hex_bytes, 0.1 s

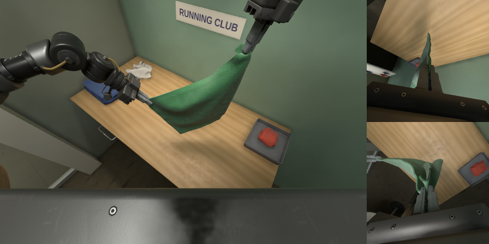R 185 204 382, -19 98 -4, 92 19 35, 4. L -148 433 383, 62 79 0, 0 0 100, 3. Base. Head 0 57. Camera 1624, 0 84 54, 100 0 0

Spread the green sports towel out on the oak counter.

80382482F7F18078D1FD08068057C9800847801F97800800800800800
